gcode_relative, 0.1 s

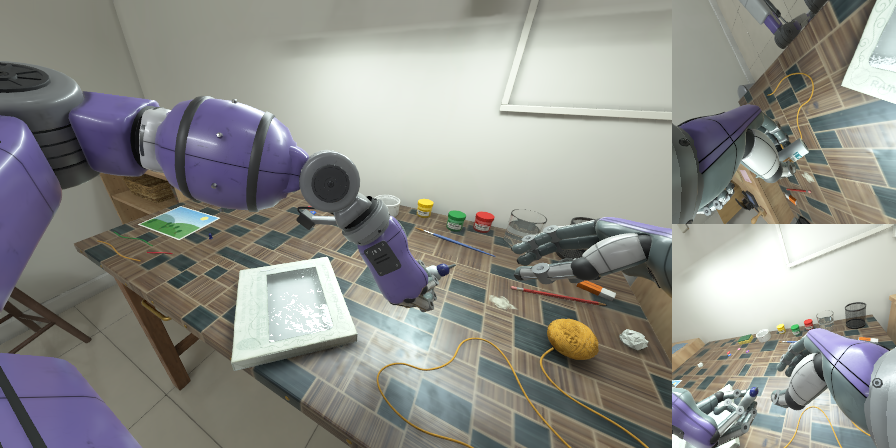R 550 -26 953, 0 79 -61, 100 -2 -3, 30, tips 15 25 124, 24 69 125, 6 70 125, -10 40 66. L 545 94 874, 77 -31 -55, 61 60 52, 17, tips 15 -30 125, 24 -62 125, 6 -62 125, -10 -43 56. Camera 210 46 1154, 75 44 -50, 51 -86 0

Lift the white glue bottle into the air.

T1 G91 G1 X-0.2 Y0.2 Z-0.7 A-0.5 B7.9 C-6.4 S29.8
T2 G91 G1 X0.6 Y-5.3 Z1.2 A0.8 B-1.2 C-2.0 S2.5
